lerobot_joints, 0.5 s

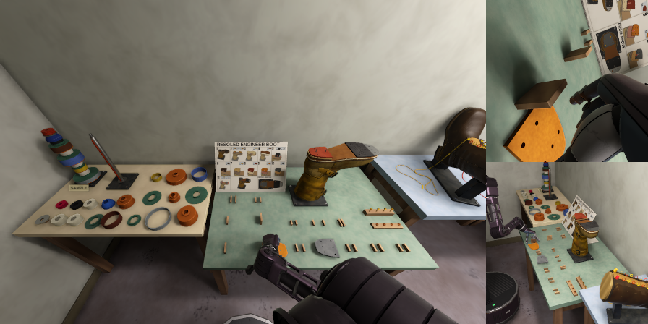R joints -19 27 -19 111 -27 -79 48, 301 -292 38, -18 -41 -89, 92 -40 0, 60, tips 13 -10 103, 13 89 104, 5 37 62, -8 34 55, -18 33 50. Torso joints 702. Base. Camera 122 -43 752, 66 -38 -65, -50 -87 0
{"j1.pos": -18.7, "j2.pos": 27.0, "j3.pos": -19.1, "j4.pos": 110.9, "j5.pos": -27.4, "j6.pos": -78.8, "j7.pos": 47.9, "grip.pos": 75, "thumb_x.pos": 12.7, "thumb_y.pos": -10.1, "thumb_z.pos": 103.2, "index_x.pos": 12.9, "index_y.pos": 88.7, "index_z.pos": 104.0, "middle_x.pos": 5.2, "middle_y.pos": 36.5, "middle_z.pos": 62.1, "ring_x.pos": -8.4, "ring_y.pos": 33.8, "ring_z.pos": 55.3, "little_x.pos": -18.3, "little_y.pos": 32.9, "little_z.pos": 49.8, "t1.pos": 702.2, "forward.pos": 0.0, "left.pos": 0.0, "turn_left.pos": 0.0}

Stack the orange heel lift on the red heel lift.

{"j1.pos": -19.0, "j2.pos": 24.5, "j3.pos": -17.8, "j4.pos": 107.3, "j5.pos": -29.8, "j6.pos": -75.1, "j7.pos": 47.9, "grip.pos": 75, "thumb_x.pos": 12.7, "thumb_y.pos": -10.5, "thumb_z.pos": 103.8, "index_x.pos": 12.9, "index_y.pos": 88.7, "index_z.pos": 104.1, "middle_x.pos": 5.2, "middle_y.pos": 36.5, "middle_z.pos": 62.2, "ring_x.pos": -8.4, "ring_y.pos": 33.8, "ring_z.pos": 55.4, "little_x.pos": -18.2, "little_y.pos": 32.9, "little_z.pos": 49.9, "t1.pos": 702.3, "forward.pos": -0.1, "left.pos": -0.2, "turn_left.pos": 0.0}
